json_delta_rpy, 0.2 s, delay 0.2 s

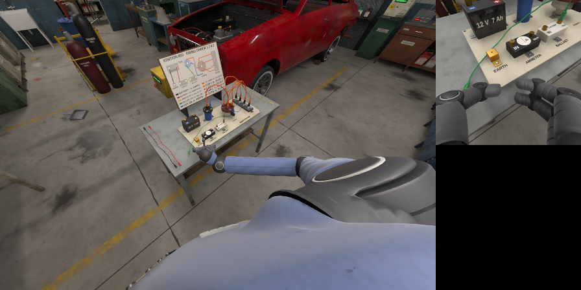R 730 -215 879, 68 -18 -71, -33 -94 -7, 23, tips 0 -23 158, 15 22 160, -15 22 160. Base. Camera 123 -40 1722, 56 -26 -79, -43 -90 0

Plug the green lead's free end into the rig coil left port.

{"arm": {"position": {"x": 12.7, "y": 16.5, "z": 0.2}, "rotation": {"roll": 1.4, "pitch": 4.5, "yaw": -1.0}}}
